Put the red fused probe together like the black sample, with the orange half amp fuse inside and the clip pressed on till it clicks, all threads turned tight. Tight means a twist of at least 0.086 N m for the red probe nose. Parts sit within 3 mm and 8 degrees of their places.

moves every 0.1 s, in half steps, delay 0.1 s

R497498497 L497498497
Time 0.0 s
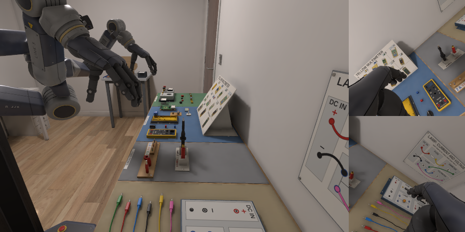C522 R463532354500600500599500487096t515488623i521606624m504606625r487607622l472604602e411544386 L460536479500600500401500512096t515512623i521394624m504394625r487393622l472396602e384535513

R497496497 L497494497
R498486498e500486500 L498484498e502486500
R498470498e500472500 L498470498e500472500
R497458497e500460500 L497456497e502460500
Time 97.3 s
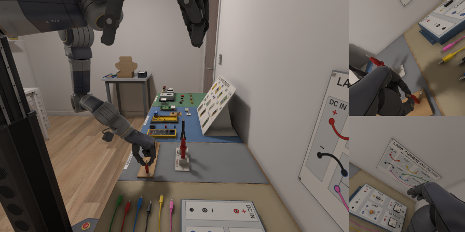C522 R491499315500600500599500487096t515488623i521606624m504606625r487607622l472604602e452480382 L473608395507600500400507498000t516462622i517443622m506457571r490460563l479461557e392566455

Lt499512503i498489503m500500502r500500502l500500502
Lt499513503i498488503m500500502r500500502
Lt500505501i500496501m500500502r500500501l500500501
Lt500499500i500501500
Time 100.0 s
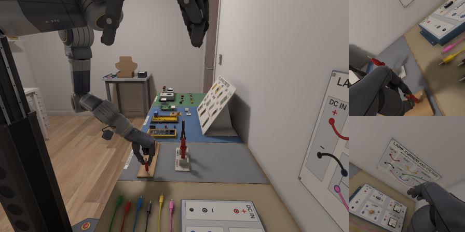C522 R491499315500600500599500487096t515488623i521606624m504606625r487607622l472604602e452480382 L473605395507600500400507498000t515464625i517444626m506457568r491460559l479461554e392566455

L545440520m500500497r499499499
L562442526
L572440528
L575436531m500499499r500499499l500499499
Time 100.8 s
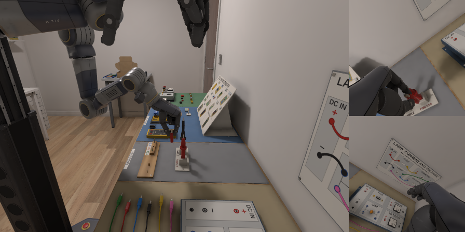C522 R491499315500600500599500487096t515488623i521606624m504606625r487607622l472604602e452480382 L499579405507600500400507498000t515464625i517444626m507456563r490459557l479459551e411568442

L537468516
L518482510
L503492503
hold
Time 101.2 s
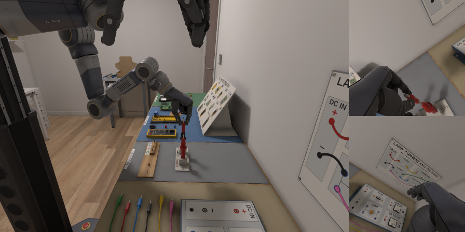C522 R491499315500600500599500487096t515488623i521606624m504606625r487607622l472604602e452479382 L508572409507600500400507498000t515464625i517444626m507455562r490457556l478458551e420566438

L498498500
hold
L498502500500498500500
L500510502500496500500
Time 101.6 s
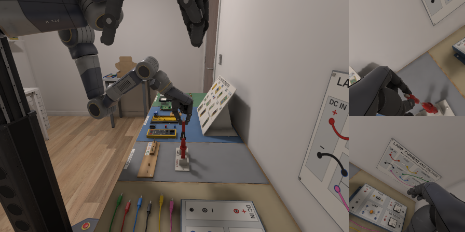C522 R491499315500600500599500487096t515488623i521606624m504606625r487607622l472604602e452479382 L508571409507600500400507498000t515464625i517444626m507455562r490457556l478458551e421566438

L500514502500496500500
L498514502
L496512499
L498508500
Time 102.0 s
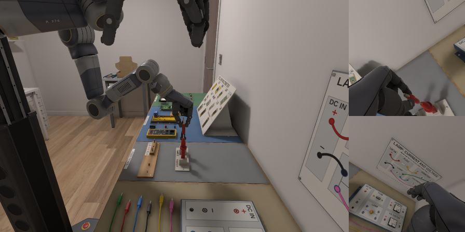C522 R491499315500600500599500487096t515488623i521606624m504606625r487607622l472604602e452479382 L509574409507600500400507495000t515464625i517444626m507455562r490457556l478458551e419566438

L498506500
L498506502
L498504502
hold
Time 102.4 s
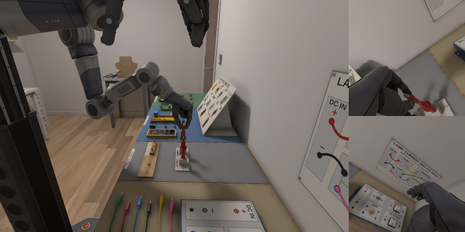C522 R491499315500600500599500487096t515488623i521606624m504606625r487607622l472604602e452479382 L509576409507600500400507496000t515464625i517444626m507455562r490457556l478458551e418566439

hold
L498504500t502488497i501512496
L498510500t503484495i502516494m500500501
L498514500t503484494
L498514500i503517493
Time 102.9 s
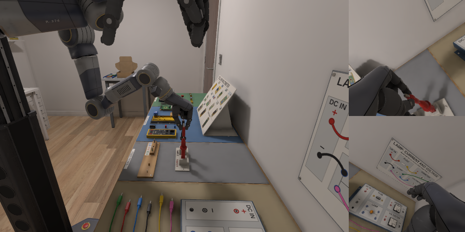C522 R491499315500600500599500487096t515488623i521606624m504606625r487607622l472604602e452479382 L509577409507600500400507496000t515464625i516444626m507455562r490457556l478458551e418567439

L498514500
L498512500
L496516501
L496522501
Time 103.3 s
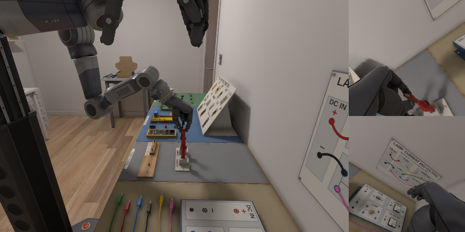C522 R491499315500600500599500487096t515488623i521606624m504606625r487607622l472604602e452479382 L509579409508600500400508496000t516464624i516444626m507455563r490457556l478458551e416567439

L498524502
L498528502
Lt501485495m500500499
hold
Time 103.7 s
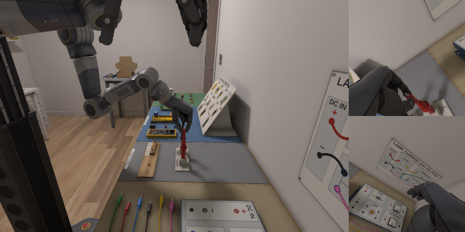C522 R491499315500600500599500487096t515488623i521606624m504606625r487607622l472604602e452480382 L509580409509600500400509496000t516463624i516444626m507455563r490457556l478458551e416567440

hold
L496518501
L495512503
L496504501
